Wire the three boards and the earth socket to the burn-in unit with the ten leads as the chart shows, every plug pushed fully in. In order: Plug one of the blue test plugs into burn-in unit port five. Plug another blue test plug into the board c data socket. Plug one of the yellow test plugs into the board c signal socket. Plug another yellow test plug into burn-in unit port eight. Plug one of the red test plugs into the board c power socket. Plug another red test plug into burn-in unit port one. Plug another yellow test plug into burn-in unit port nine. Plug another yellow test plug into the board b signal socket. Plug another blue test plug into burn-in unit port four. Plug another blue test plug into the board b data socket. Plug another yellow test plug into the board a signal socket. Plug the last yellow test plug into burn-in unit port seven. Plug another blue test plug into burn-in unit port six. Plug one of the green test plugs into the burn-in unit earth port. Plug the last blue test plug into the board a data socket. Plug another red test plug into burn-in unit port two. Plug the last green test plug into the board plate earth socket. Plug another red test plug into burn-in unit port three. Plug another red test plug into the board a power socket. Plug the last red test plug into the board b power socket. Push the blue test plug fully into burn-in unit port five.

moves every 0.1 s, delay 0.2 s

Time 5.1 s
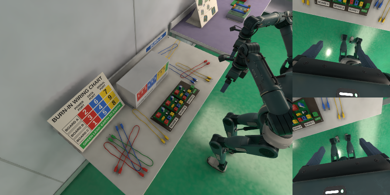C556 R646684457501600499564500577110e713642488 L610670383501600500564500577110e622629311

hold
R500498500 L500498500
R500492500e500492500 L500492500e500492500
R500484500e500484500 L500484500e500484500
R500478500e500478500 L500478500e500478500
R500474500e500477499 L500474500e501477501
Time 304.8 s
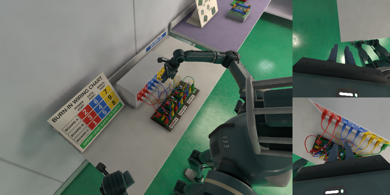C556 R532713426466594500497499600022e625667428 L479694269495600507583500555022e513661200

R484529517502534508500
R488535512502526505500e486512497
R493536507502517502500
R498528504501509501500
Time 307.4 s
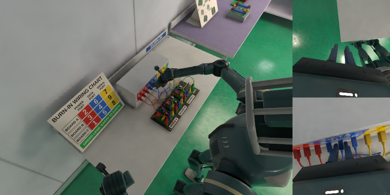C556 R519742440460586531561500580015e614681424 L479694269495600507583500555022e513662200

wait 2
R499499500499500498500
R498499501498500497500
R498499502497500496500
R497499502497499497500
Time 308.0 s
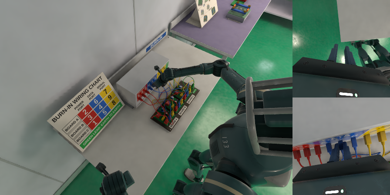C556 R519742440462587530561499579013e614681424 L479694269495600507583500555022e512662200

R496499503
R495500504500500500500
R494500504
hold
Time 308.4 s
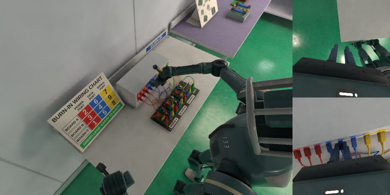C556 R519742440465590526560500580013e612680423 L479694269495600507583500555022e512662200

hold
R498499502
R500498500500500501510
R500498500500500501509
R500498500
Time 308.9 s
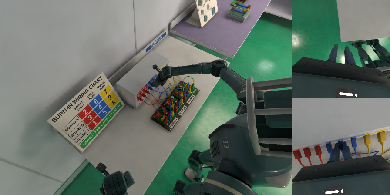C556 R519742440466590526561500580013e611680423 L479694269495600507583500555022e513662200

hold
R501499500
R503491498
R507480495
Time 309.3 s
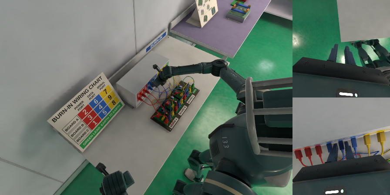C556 R519741440465590526561500580022e612680423 L479694269495600507583500555022e512662200

R513464491500498500500e515483507
R520452488500497500500e523476509
R528447486500493500500
R535450483500489500500
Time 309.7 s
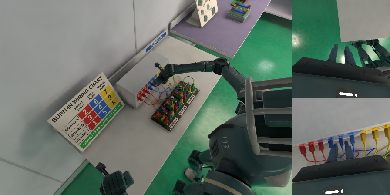C556 R522733438465590526560500580022e616676425 L479694269495600507583500555022e513662200

R544458481500485500500
R551467478500482499500
R555472477500480499500
R556474477500480499500
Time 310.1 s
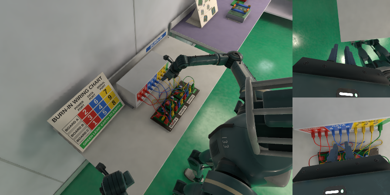C556 R536712431461589521547500588022e632667428 L479694269495600507583500555022e513662200

R555472478500480499500
R553469479499479499500
R552467479499479500500
R551468478500481500500
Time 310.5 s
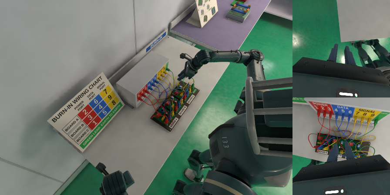C556 R559700421457590510521499598022e657662424 L479694269495600507583500555022e513662200

R546474479500484499500
R539482481499488499500
R527489486499492499500e522501483
R517494491499495500500e513504489
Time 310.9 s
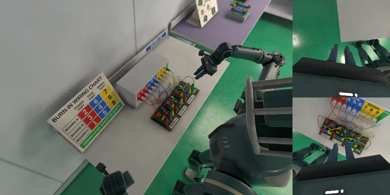C556 R578688413455589500497499600022e677658413 L479694269495600507583500555022e512662200

R507498496
R502500499
R500500500500500499500
hold
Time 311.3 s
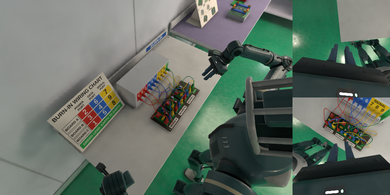C556 R588684408456590494486500599022e684658407 L479694269495600507583500555022e512662200

hold
hold
hold
hold
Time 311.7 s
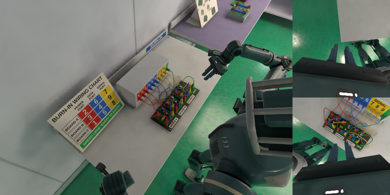C556 R588684408457590494486500599022e683658407 L479694269495600507583500555022e513662200

hold
hold
hold
hold
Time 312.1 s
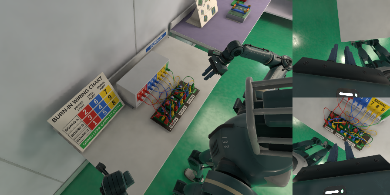C556 R588684408457590494486500599022e683658407 L479694269495600507583500555022e513662200

hold
hold
hold
hold
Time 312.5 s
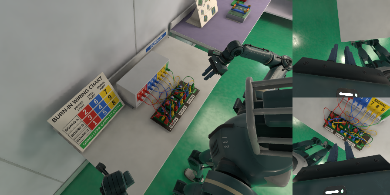C556 R588684408457590494486500599022e683658407 L479694269495600507583500555022e513662200

done
